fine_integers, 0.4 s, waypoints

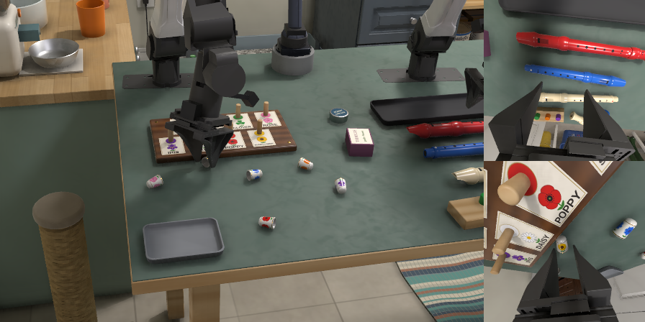R 413 -231 19, 28 -21 -93, 62 79 1, 31. L 396 295 112, -2 -4 -100, 1 100 -4, 75. Camera 1392 -286 678, -82 10 -56, 10 99 3
41336,-23059,1937,9153,26370,-1581,3101,39628,29503,11158,-211,-31179,677,7500

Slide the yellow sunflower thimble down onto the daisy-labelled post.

41259,-22945,1761,9160,26427,-1605,2884,39628,29501,11158,-212,-31179,678,7500
